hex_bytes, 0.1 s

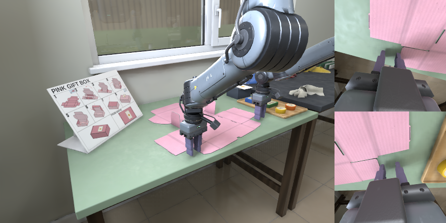R 449 423 933, 0 100 0, 80 0 60, 30. L 78 424 651, 0 100 0, 80 0 61, 30. Base. Camera 446, -2 37 93, 100 6 0

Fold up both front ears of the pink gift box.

8077E7838800800800AE47F881C82A800800800AF9800800800
